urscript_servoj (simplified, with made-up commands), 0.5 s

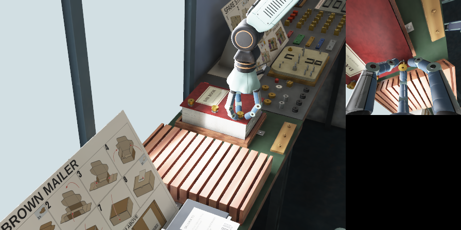R joints -15 20 118 -3 34 -122, 389 113 99, -1 1 -100, -76 65 1, 24, tips 0 -20 147, 17 10 146, -18 10 146. Torso joints 259. Base. Camera -257 1131 894, 55 -62 -56, -74 -67 0
servoj([-0.2649, 0.3443, 2.0540, -0.0501, 0.6021, -2.1340])
rq_move(211)
set_thumb([0.000, -0.020, 0.147])
set_index([0.017, 0.010, 0.146])
set_middle([-0.018, 0.010, 0.146])
set_torso([0.259])
set_base([0.000, 0.000, 0.0000])

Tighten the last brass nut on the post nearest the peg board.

servoj([-0.2713, 0.3483, 2.0507, -0.0674, 0.6010, -2.9290])
rq_move(230)
set_thumb([0.000, -0.013, 0.146])
set_index([0.013, 0.008, 0.146])
set_middle([-0.013, 0.008, 0.146])
